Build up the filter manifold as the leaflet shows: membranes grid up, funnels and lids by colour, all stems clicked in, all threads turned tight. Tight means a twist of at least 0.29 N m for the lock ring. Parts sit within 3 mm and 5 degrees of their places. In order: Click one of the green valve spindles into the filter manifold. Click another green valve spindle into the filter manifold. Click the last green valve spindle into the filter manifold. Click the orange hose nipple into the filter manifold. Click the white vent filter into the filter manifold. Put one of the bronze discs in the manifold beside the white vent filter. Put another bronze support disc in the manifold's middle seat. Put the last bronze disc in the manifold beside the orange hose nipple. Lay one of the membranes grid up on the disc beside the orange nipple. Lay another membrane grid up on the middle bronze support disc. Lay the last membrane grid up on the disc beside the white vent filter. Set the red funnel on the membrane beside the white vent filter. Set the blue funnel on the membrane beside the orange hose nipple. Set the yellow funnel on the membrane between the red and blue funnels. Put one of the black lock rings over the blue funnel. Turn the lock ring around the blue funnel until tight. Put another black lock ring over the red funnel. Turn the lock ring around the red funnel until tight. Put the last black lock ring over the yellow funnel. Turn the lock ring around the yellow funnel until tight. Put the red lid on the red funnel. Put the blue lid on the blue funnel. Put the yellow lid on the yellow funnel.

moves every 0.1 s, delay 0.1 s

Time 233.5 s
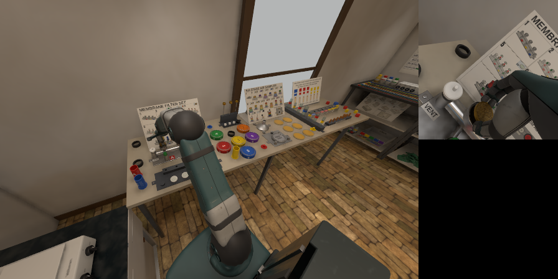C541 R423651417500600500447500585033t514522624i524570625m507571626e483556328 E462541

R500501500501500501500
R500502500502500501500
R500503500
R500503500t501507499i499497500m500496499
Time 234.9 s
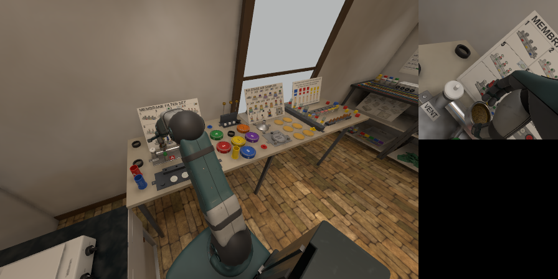C541 R423652417499600502447498585043t515518624i524575625m507576626e483556328 E462541

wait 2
R501487499499500500500m499500500
R504475497498500499500t500496500i500504500m499504500
R515470490499501499500
R527474482499502500500
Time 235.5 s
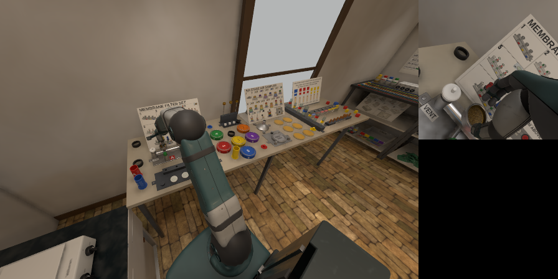C541 R424647416500600501447499585044t515517624i524576625m506577626e484554327 E462541

R536483475500503500500
R541493472500504500500
R543499471499505500500
R544501471499505499500
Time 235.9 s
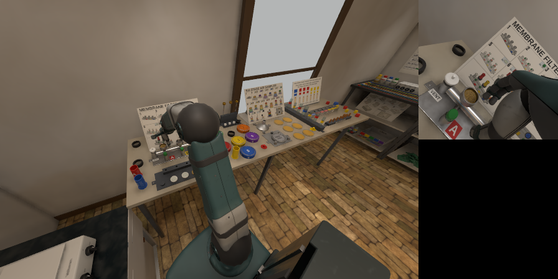C541 R437639406500600501451499587051t515514624i524579625m506580626e493544315 E462541

R544501471499505499500
R544501471499505499500
R544503471500506500500
R543508472500506500500
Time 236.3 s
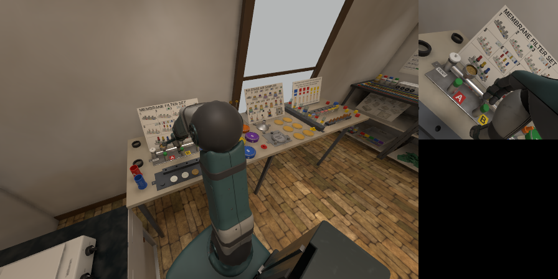C541 R456639393500600500457499590051t515514624i524579625m506580626e503537303 E462541

R539518475499506499500
R535530478499506499500
R528539483499505499500
R522542487499504499500
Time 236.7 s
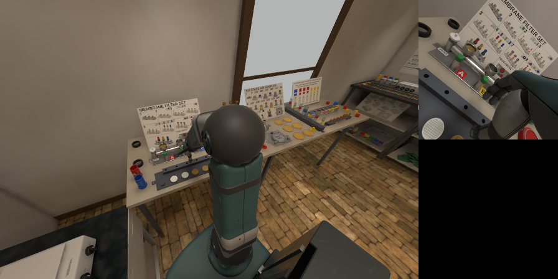C541 R472647382499600501466499594051t515514624i524579625m506580626e508535295 E462541

R514537492
R508529496500501500500
R504516498
hold
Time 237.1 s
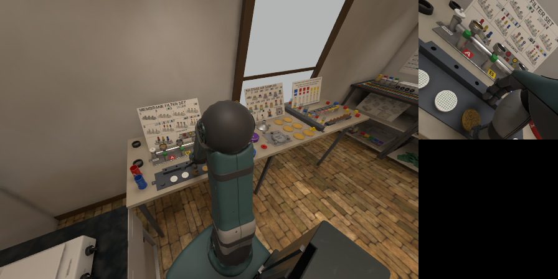C541 R478662378500600500469500595051t515514624i524579625m506580626e506537304 E462541

R501500500500500500500
hold
hold
hold
R499507497501499500500t501504500i500499500m500498500
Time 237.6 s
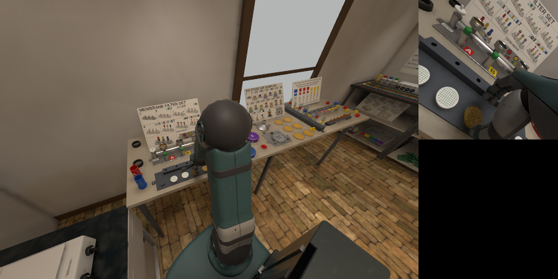C541 R478664378500600500470500595051t515514624i524579625m506580626e506538305 E462541

R498514495502499501500t501508499i499497500m500496499
R498516497t500503500i500499500m500499500
R499514499t500499500m500499500
R500508500
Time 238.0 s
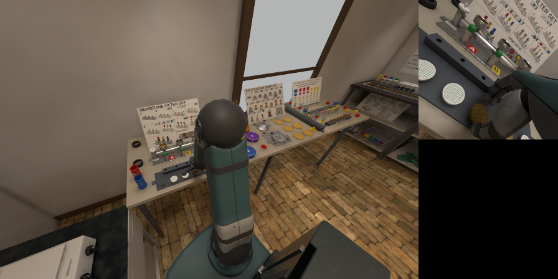C541 R478668377499600502469498595043t516519624i524577625m506577625e504539309 E462541

R500503500
hold
Rt500504500i500495500m500495500
hold
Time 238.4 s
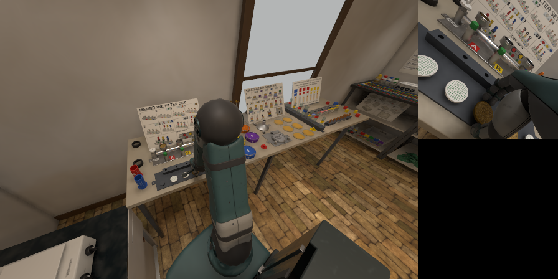C541 R478671377499600502469498595046t515517624i524578625m506578625e503540311 E462541

Rt500504500i500495500m500495500
Rt500504500i500495500m500495500
Ri500495500m500495500
Rt500499500i500495500m501500500
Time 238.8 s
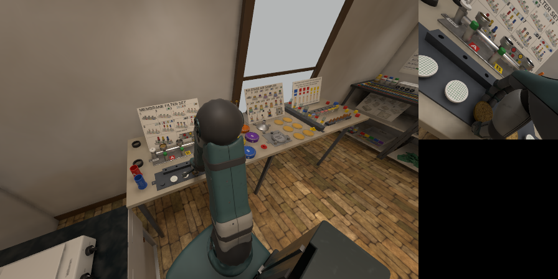C541 R478671376499600502469498595036t515521624i524572625m506572625e503540311 E462541

Rt500501500i500499500m500499500
Rt500506499i499499500m500497499
Rt501511498i499498499m500495498
Rt501508499m500496499
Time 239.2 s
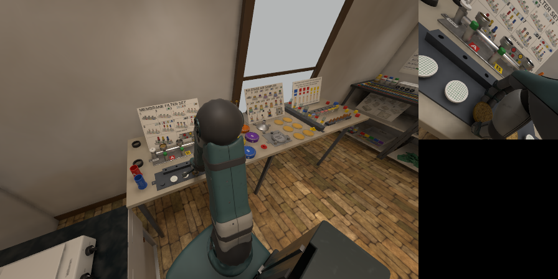C541 R478671376499600502469498595035t515520624i524570626m506571626e503540311 E462541

Rt501508499i500496499m500496499
Rt500508499
Rm500495499
hold
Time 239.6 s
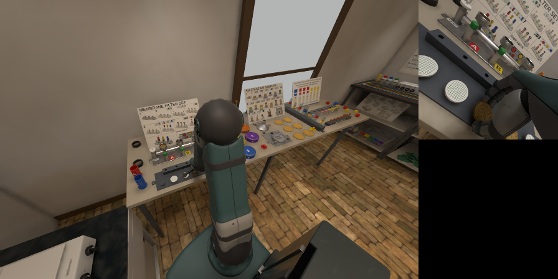C541 R478671376499600502469498595034t515521624i524570625m506571625e503540311 E462541

hold
R499488502499500499500
R497476506498499499500
R491468515t500509498
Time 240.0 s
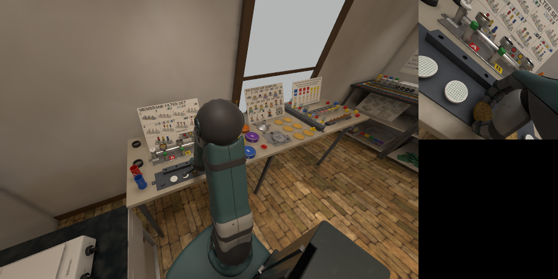C541 R478669377500600501469499595034t515521624i524570625m506570626e504539309 E462541

R485467524500499500500
R481469532500498500500
R479473536500498500500i499496499m500495498
R478476538500498500500t501510498
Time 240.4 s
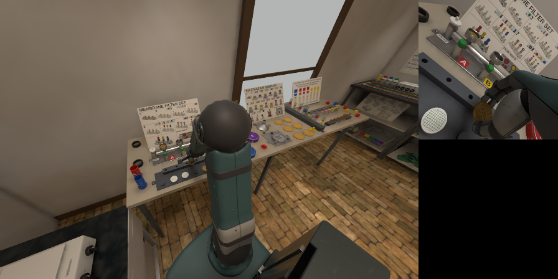C541 R472655386500600500467500594033t515522624i524570625m506570626e505538304 E462541

R477477539
R476479539500498500500
R476484541i499495499
R475490542501499501500m500494498
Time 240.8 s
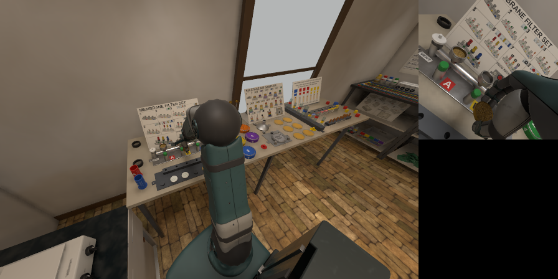C541 R462645403500600499464501593033t515522624i524570625m506570625e501541311 E462541

R475496542501499501500t501511498
R475503541501498500500
R478510537
R487518523
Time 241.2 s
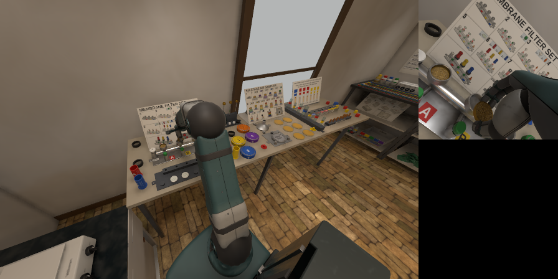C541 R452643421500600499462501593033t515522624i524570625m506570625e495549324 E462541

R495521508
R499514501
hold
hold
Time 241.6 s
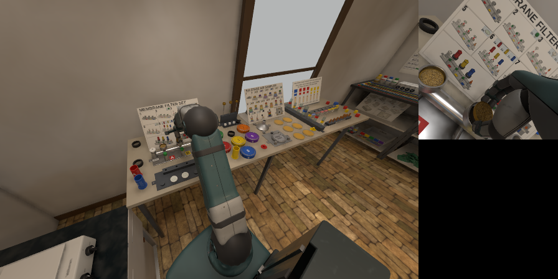C541 R448650427500600500462500592033t515522624i524570625m506570625e492554331 E462541

hold
R500501500502500501500
R500503501
R501503500
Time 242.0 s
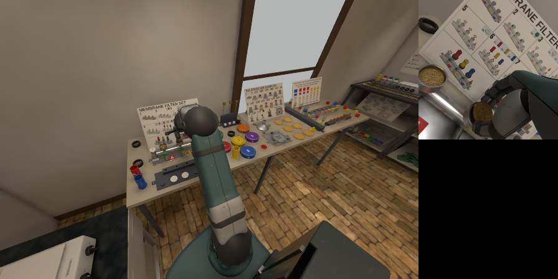C541 R448651427500600501462499592033t515522624i524570625m506570625e492554331 E462541

R501503500t501508499i500496500m500496499
Rt500503500i500499500m500499500
Rt500499500i500501500m500501500
Rt500497500i500503500m500503500
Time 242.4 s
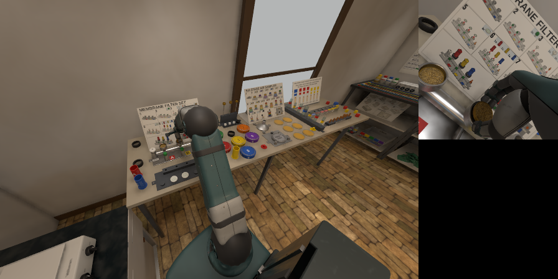C541 R448652428499600502462498592034t515521624i524570626m506570625e492555331 E462541

Rt500497500i500504500m500504500
hold
Rt500499500i500503500m500503500
Rm500502500
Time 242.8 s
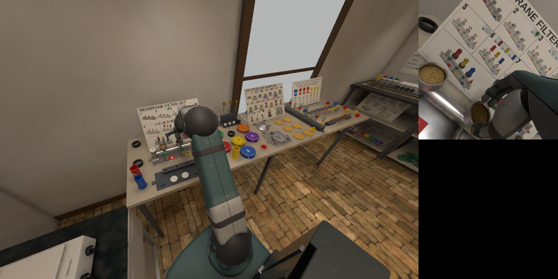C541 R448652428499600502462498592041t515518624i524573626m506574625e492555331 E462541

hold
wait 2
R501487499499500500500
R504474496t500496500i500505500m500504500
R516469485499502499500
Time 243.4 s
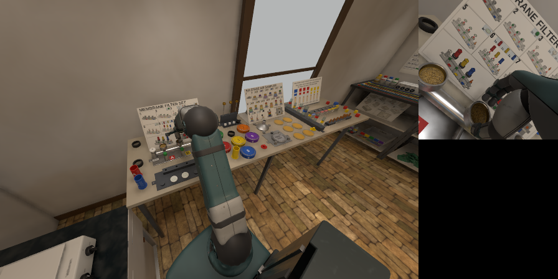C541 R449650427500600501462499592043t515518624i524575626m506576625e493554330 E462541

R528474474499503500500
R535484467499504500500
R539495463499504500500
R541500461499505500500
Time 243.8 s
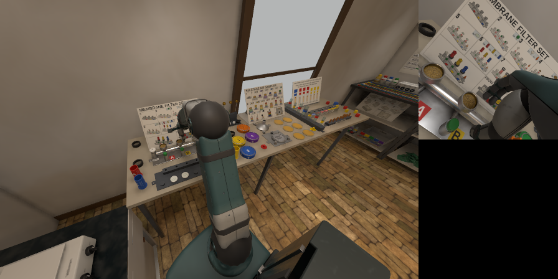C541 R458639418500600501466499594050t515514624i524580626m507580625e499545319 E462541

R542500461500505500500
R542501462500506499500
R541505463499506499500
R539515465499506499500
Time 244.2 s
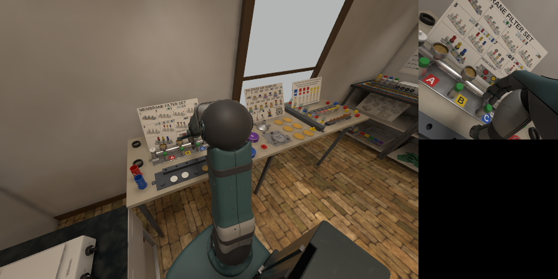C541 R476639401500600501473499596051t515514624i524580626m507580625e507537304 E462541

R535527468499506500500
R528539476499506500500
R521545483499504500500
R515541489499502499500
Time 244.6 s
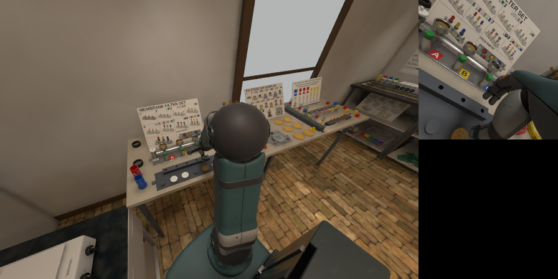C541 R489650388499600501482499598051t515514624i524580626m507580625e510536298 E462541

R509531494500501499500
R505517497500501500500
R502506499
hold
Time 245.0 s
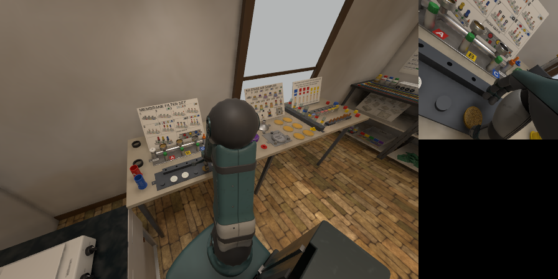C541 R494664384500600500484500599051t515514624i524580626m507580625e509538307 E462541

R500500500
R500501500t500502500i500499500
R499507498501499500500t500506500i499497500m500498500
R498513496502499500500t500501500i500499500m500499500
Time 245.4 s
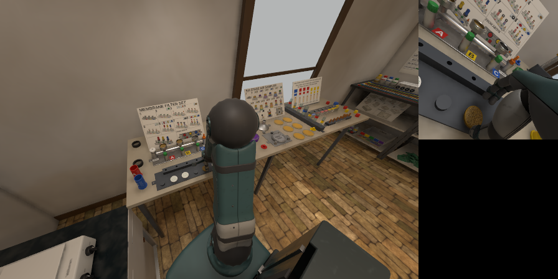C541 R494664384500600500485500599050t515514624i524580626m507580625e509538307 E462541

R498516497i500499500m500499500
R499514499t500498500
R500508500
hold
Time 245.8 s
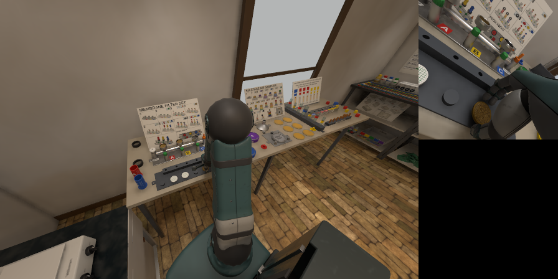C541 R493670383500600502484498599047t515516624i524578626m506578625e508540313 E462541

R500500500
Rt500505500i500495500m500495500
hold
Ri500495500m500495500
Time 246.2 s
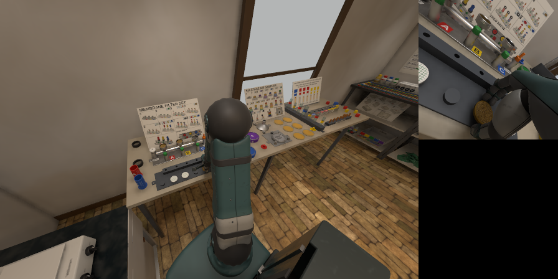C541 R493671383500600502484498599043t515518624i524576626m506576625e508541313 E462541

Rt500504500i500494500m500495500
Rt500504500i500494500m500495500
Rt500504500i500494500m500495500
Rt500502499i500499499m500499499
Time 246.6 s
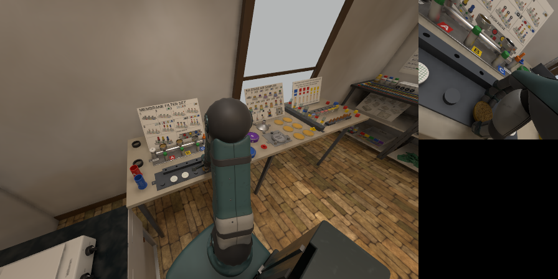C541 R493671383500600502484498599035t515521625i524570626m506571626e508541313 E462541

Rt501507499i499498499m500498499
Rt501511498i499496499m500497499
Rt501511498i499495499m500496499
Rt501511498i499493499m500495499
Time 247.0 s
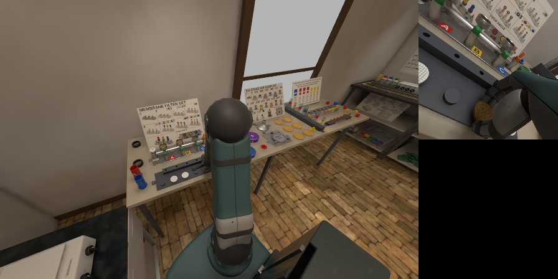C541 R493671383500600502484498599034t515522624i524570626m506571625e508541313 E462541

Rm500494498
hold
hold
R499488502499500500500
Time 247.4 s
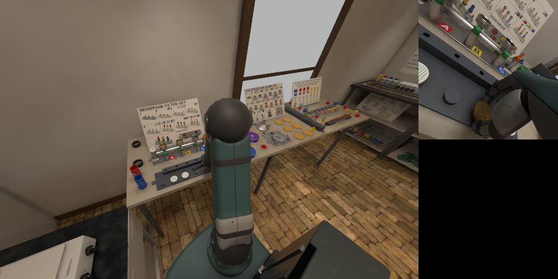C541 R493671383500600502484498599033t515522624i524570626m507570625e508541313 E462541

R498477506498500500500
R494469516499499500500
R490467527
R488469535500498500500
